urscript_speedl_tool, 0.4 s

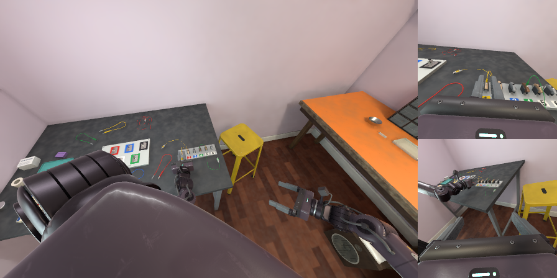R 295 619 192, -75 39 53, 64 22 74, 110. L -161 690 440, -21 17 96, 98 0 22, 16. Base. Camera 1537, 0 78 62, 100 0 0

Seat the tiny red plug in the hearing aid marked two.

speedl(in_tool([0.000, -0.001, 0.000, 0.00, 0.00, 0.00]), a=5) # right
rq_move(0) # right
speedl(in_tool([0.149, -0.001, -0.089, 0.00, -0.63, -0.01]), a=5) # left
rq_move(219) # left
set_base([0.000, 0.000, 0.000])
